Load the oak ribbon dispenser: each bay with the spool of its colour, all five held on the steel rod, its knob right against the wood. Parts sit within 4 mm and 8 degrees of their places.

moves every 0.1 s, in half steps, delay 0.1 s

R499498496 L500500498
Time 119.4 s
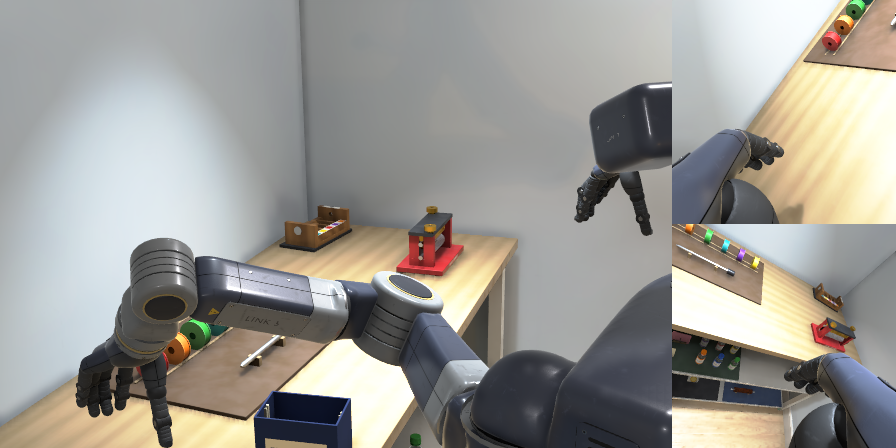C516 R610601592500600500434500575096t515488623i521606624m504606625r487607622l472604602e677601541 L438626485500600500566500425096t515512623i521394624m504394625r487393622l472396602e515601495

R499494496 L500496498
R500486498e498488502 L500486498e500488500
R500474498e500474500 L499474496e500474500
R499462496e500464500 L499464496e500464500
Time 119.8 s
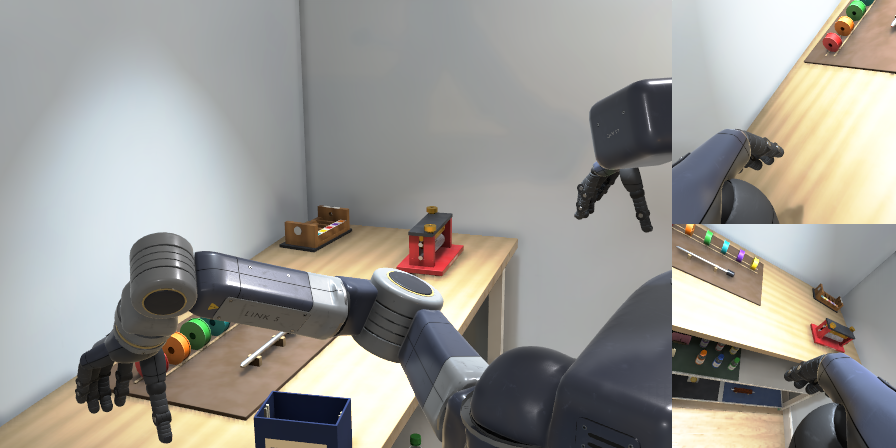C516 R610599592500600500434500575096t515488623i521606624m504606625r487607622l472604602e677600541 L438624485500600500566500425096t515512623i521394624m504394625r487393622l472396602e515599495

R501454496e496458503 L501456496e498460498
R499452496e497458505 L500454498e498462498
R500456498e497458505 L500456498e498462500
R500456498e498458502 L499456496e500458500
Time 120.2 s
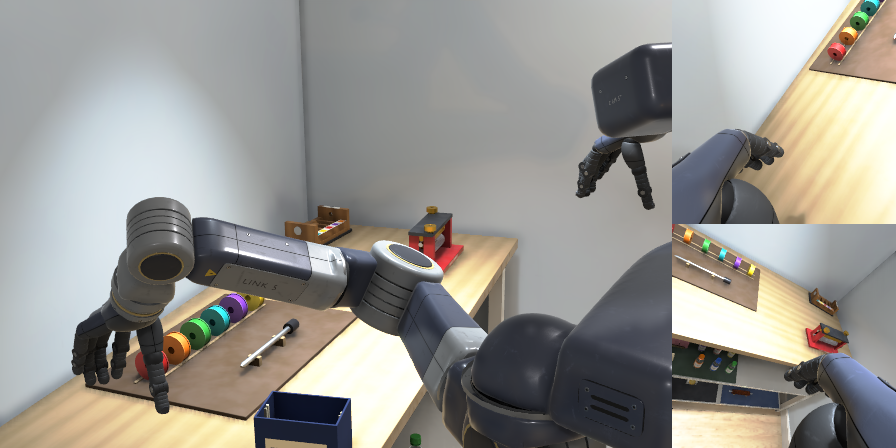C516 R610589592500600500434500575096t515488623i521606624m504606625r487607622l472604602e677591542 L438614485500600500566500425096t515512623i521394624m504394625r487393622l472396602e515591494

R499460496e500460500 L499460496e500460500
R499460496e500462500 L500462498e500462500
R499462496e498464502 L502464498e500464500
R499460496e498462502 L502462498e500464500
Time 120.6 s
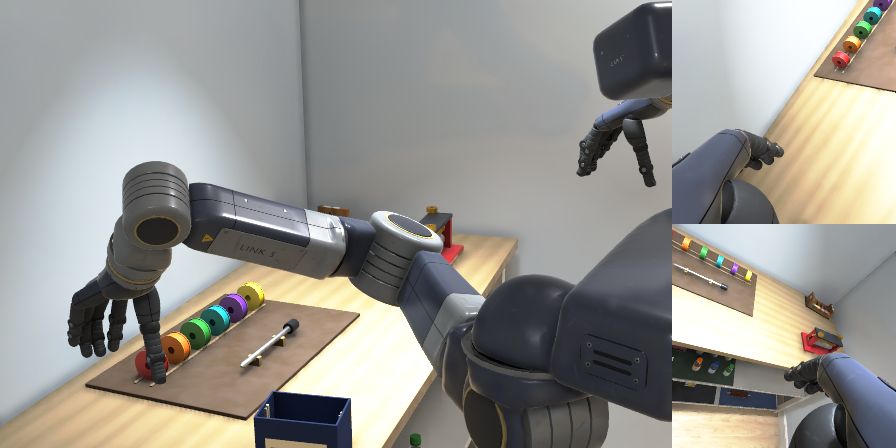C516 R610581592500600500434500575096t515488623i521606624m504606625r487607622l472604602e677582542 L438605485500600500566500425096t515512623i521394624m504394625r487393622l472396602e515582494

R500458498e498462502 L499460496e498462500
R502458498e500460502 L499460496e498460500
R501456496e500458500 L499458496e500458500
R499458496e500460500 L500460498e500460500
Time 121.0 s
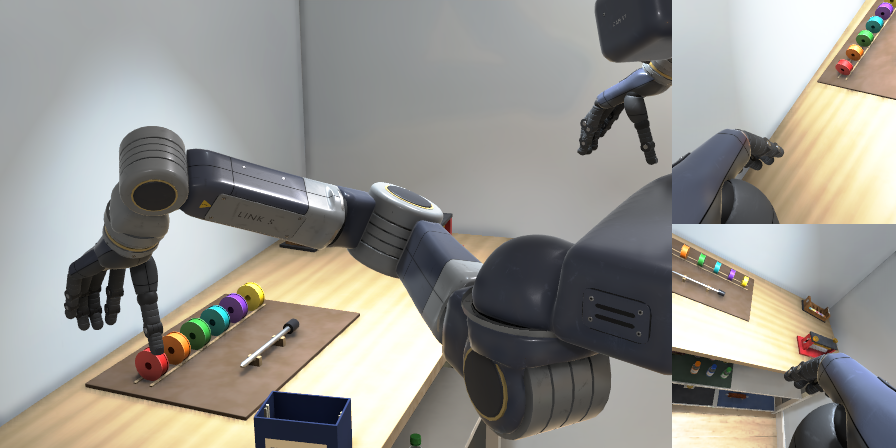C516 R610572592500600500434500575096t515488623i521606624m504606625r487607622l472604602e677573542 L438596485500600500566500425096t515512623i521394624m504394625r487393622l472396602e515573494

R499460496e498462502 L500462498e500462500
R499462496e498462502 L499462496e500464500
R499464496e500464502 L499464496e500464500
R499470496e502468500 L499472496e500466502
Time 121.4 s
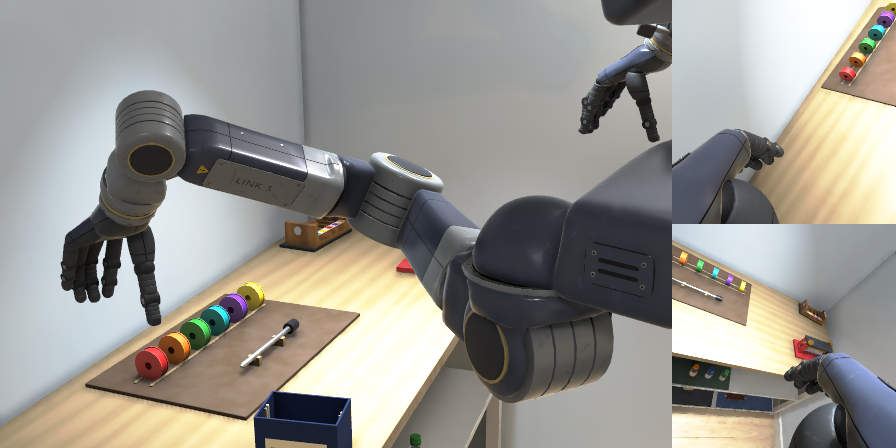C516 R610563592500600500434500575096t515488623i521606624m504606625r487607622l472604602e677564542 L438588485500600500566500425096t515512623i521394624m504394625r487393622l472396602e515564494

R499482496e502480500 L502484498
hold
hold
L497498496
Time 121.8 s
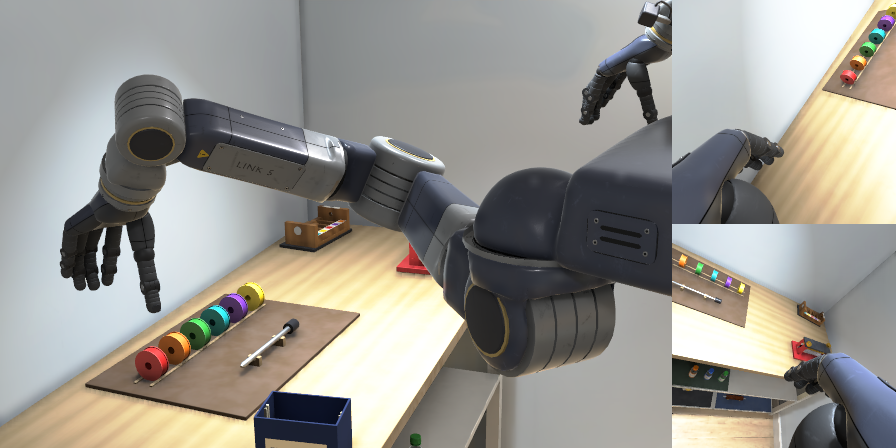C516 R610560592500600500434500575096t515488623i521606624m504606625r487607622l472604602e677560541 L438585485500600500566500425096t515512623i521394624m504394625r487393622l472396602e516559495

hold
hold
B500499501
B500495505
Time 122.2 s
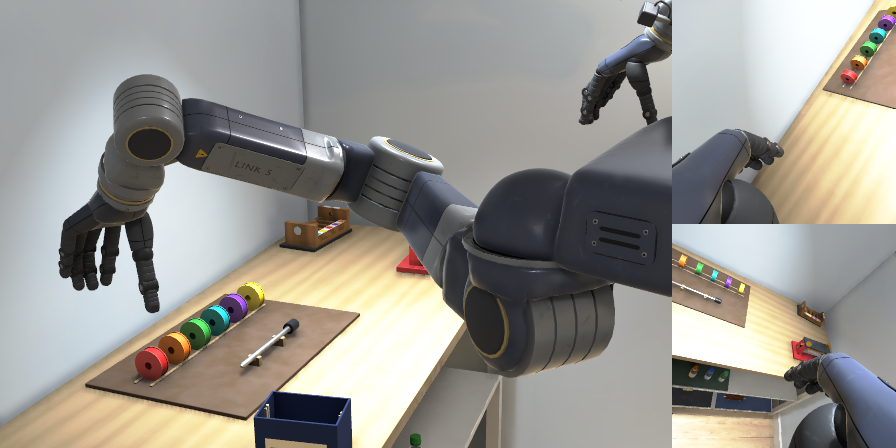C516 R610560592500600500434500575096t515488623i521606624m504606625r487607622l472604602e677560541 L438585485500600500566500425096t515512623i521394624m504394625r487393622l472396602e515559495

R502498498 B501489512
B502484518
L504498501 B502478524
B503472530
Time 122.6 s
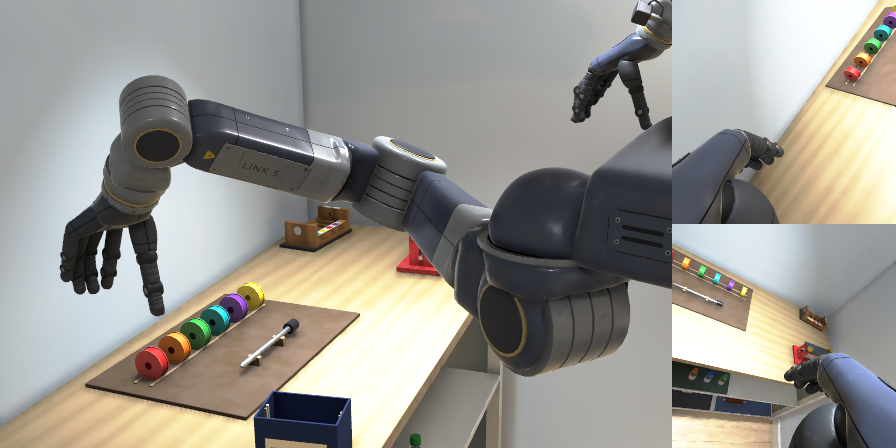C516 R607560596500600500431500572096t515488623i521606624m504606625r487607622l472604602e677560547 L440585482500600500569500428096t515512623i521394624m504394625r487393622l472396602e517559495

B504467536
B504462541
B504458546
B506454551
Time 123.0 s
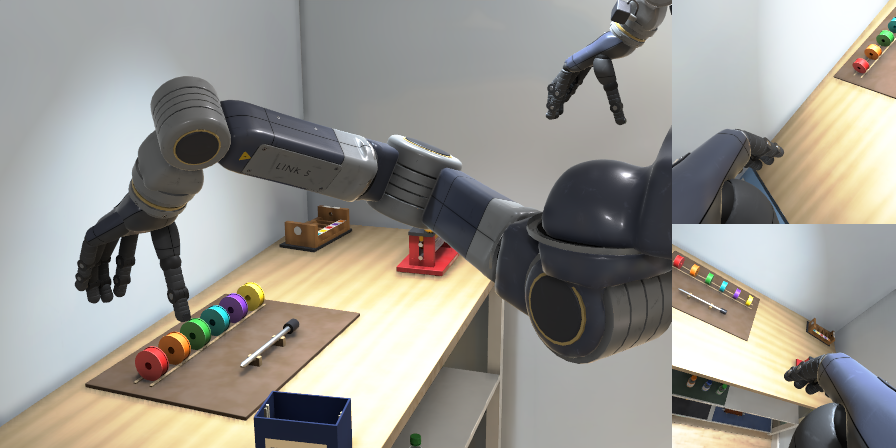C516 R600560609500600500423500563096t515488623i521606624m504606625r487607622l472604602e675560567 L447585475500600500577500437096t515512623i521394624m504394625r487393622l472396602e521559498

B507450556
B507446560
B507443563
B508440565
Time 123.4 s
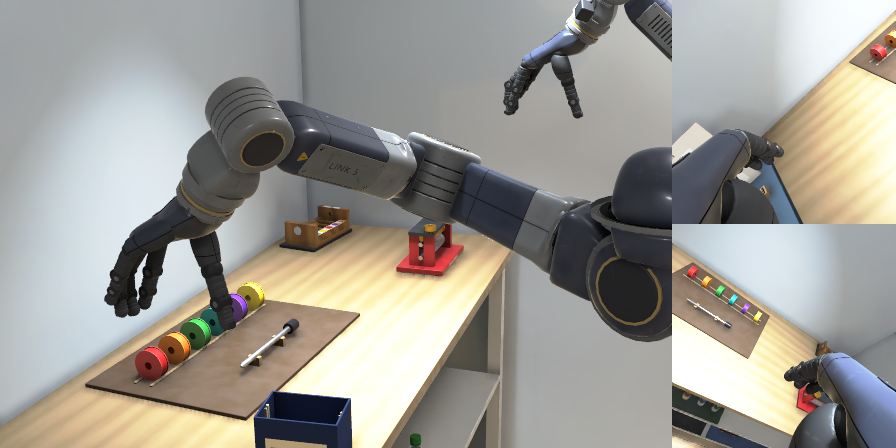C516 R585560625500600500413500549096t515488623i521606624m504606625r487607622l472604602e667560596 L458585467500600500587500451096t515512623i521394624m504394625r487393622l472396602e527559502

B509438568
B509437570
B509436571
B509436571
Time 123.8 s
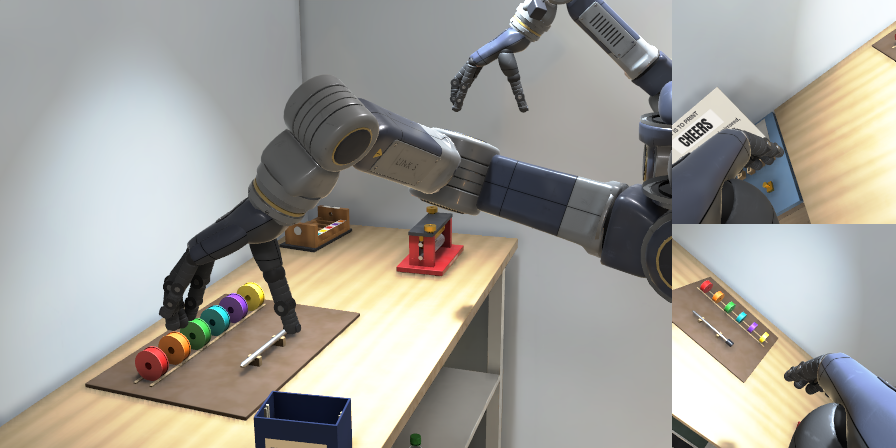C516 R565560642500600500404500529096t515488623i521606624m504606625r487607622l472604602e651559630 L474585460500600500596500471096t515512623i521394624m504394625r487393622l472396602e534559508

B509436571
B509436571
B509436570
B508438568
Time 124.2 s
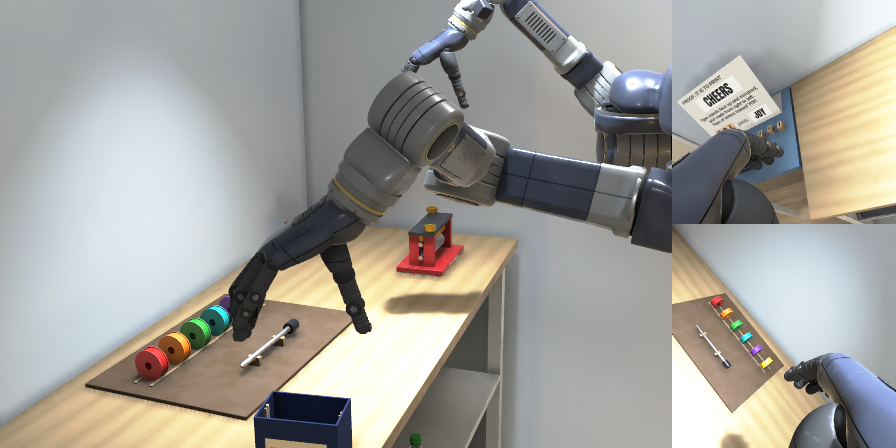C516 R540560653500600500400500507096t515488623i521606624m504606625r487607622l472604602e626559661 L491585456500600500600500493096t515512623i521394624m504394625r487393622l472396602e539559516

B508440566
B508443563
B507446560
B506449556
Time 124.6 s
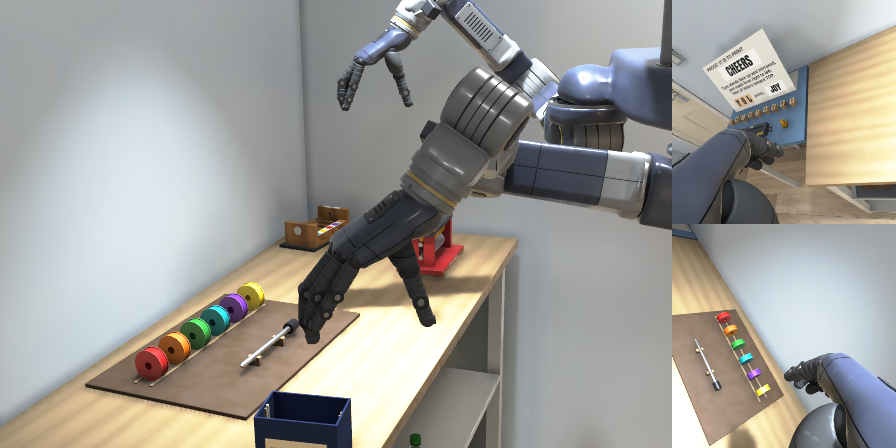C516 R515560659500600500401500487096t515488623i521606624m504606625r487607622l472604602e598559684 L508585457500600500599500513096t515512623i521394624m504394625r487393622l472396602e542559525

B506453552
B506457547
B504462542
B503467537
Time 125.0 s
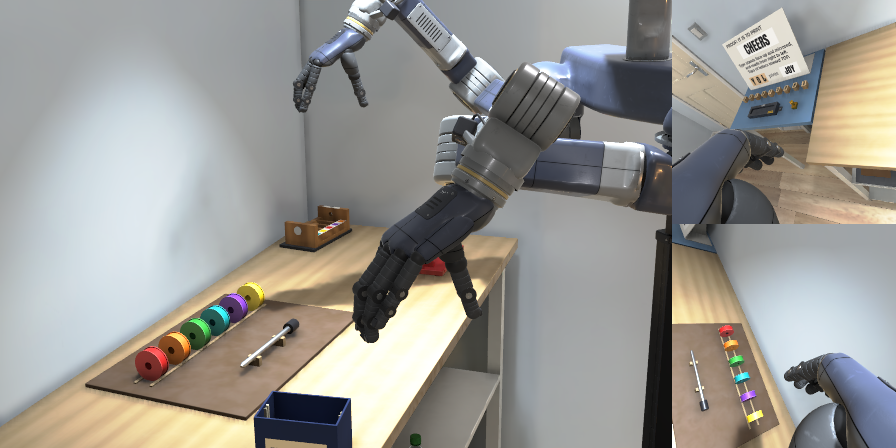C516 R496560660500600500404500472096t515488623i521606624m504606625r487607622l472604602e573559698 L520585459500600500596500528096t515512623i521394624m504394625r487393622l472396602e544559532

B503472531
B503477525
B502483519
B501489513
